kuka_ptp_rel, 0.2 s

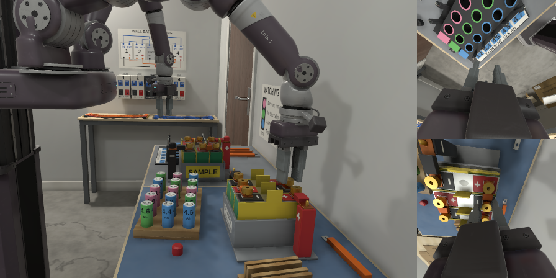R joints 12 60 19 55 0 45 -115, 567 -294 133, 0 0 -100, 97 22 0, 28. L joints 41 17 42 102 1 17 -100, 301 399 178, 0 0 -100, -85 -52 0, 34. Torso joints 825. Base. Camera 285 -887 349, 16 96 -21, 99 -15 3

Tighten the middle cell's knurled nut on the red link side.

R: PTP_REL {A1 0.04, A2 -0.14, A3 0.20, A4 0.15, A5 0.16, A6 -0.42, A7 -24.23}
